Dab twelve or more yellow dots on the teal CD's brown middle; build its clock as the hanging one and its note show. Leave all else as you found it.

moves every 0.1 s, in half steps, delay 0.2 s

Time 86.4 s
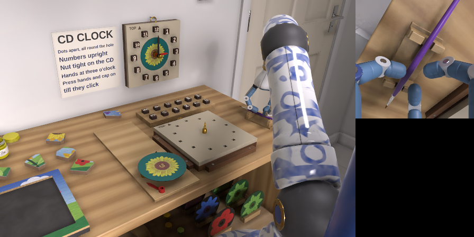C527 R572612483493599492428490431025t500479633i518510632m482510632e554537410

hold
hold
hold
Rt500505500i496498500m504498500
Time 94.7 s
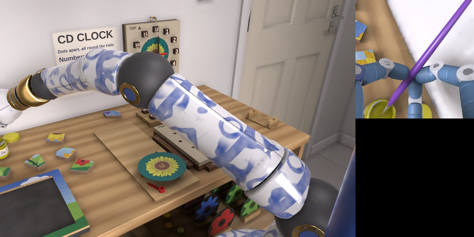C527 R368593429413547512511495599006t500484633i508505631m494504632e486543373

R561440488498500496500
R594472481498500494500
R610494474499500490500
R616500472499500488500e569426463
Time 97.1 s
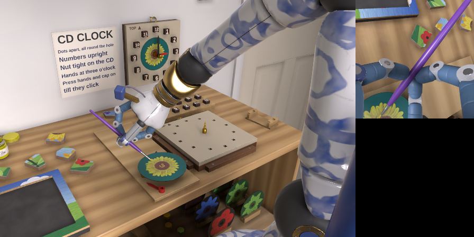C527 R466592407434574509510497599006t500484633i508505631m494504632e549501346

R507504509
R517510519
R520512525
R520512525
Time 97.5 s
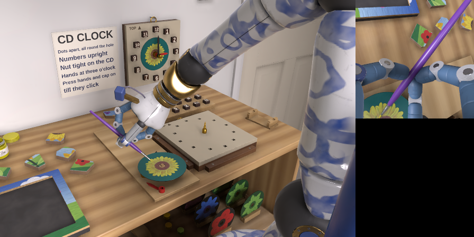C527 R467592408434575509510496599006t500484633i508505631m494504632e549501347

R520514525498500498500
R518514523
R507516515
R496516506
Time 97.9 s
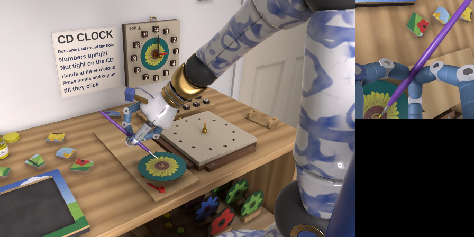C527 R471595413434575509510497599006t500484633i508505631m494504632e546501349

R492510501
hold
hold
R500500500
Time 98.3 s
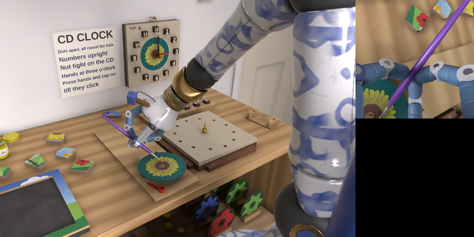C527 R471598415435575508510497599006t500484633i508505631m494504632e542502351

hold
R506494498
R510488497
R514490497
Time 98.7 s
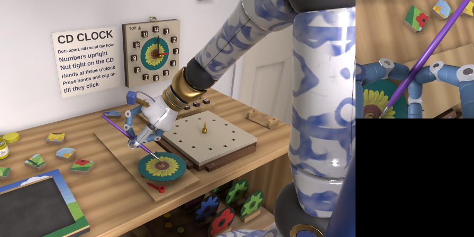C527 R471598415435575509510497599006t500484633i508505631m494504632e542502351

R512496499
R502506500
R494512502
R492510501
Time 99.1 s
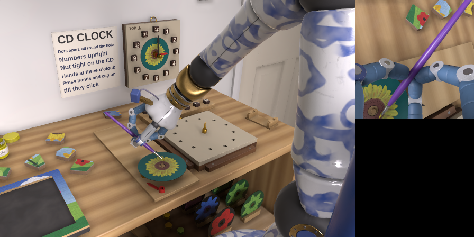C527 R474596414435575509510497599006t500484633i508505631m494504632e545501350

R498502500
R506492498
R510488499
R512490495
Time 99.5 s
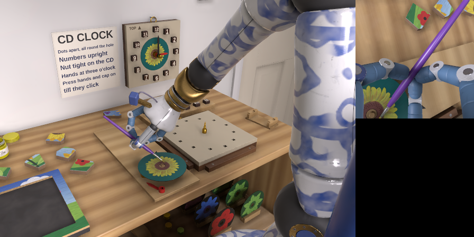C527 R473598414435575508510497599006t500484633i508505631m494504632e543502351

R511496493
R502506496
R494512500
R492510501
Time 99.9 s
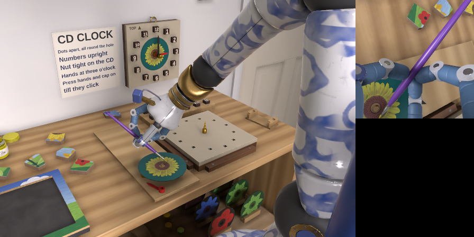C527 R475596414434575509510497599006t500484633i508505631m494504632e546501349

hold
R504494498
R510488497
R511488493
